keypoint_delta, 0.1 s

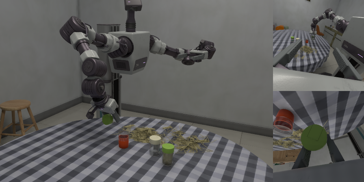R -98 451 1107, 32 81 49, -84 0 54, 42. L 305 218 1527, -75 7 -66, -66 3 75, 104. Camera 546, 0 27 96, 100 -2 0

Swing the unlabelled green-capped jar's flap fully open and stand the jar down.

R509499505496497509507505491 L500500500500500500500500500
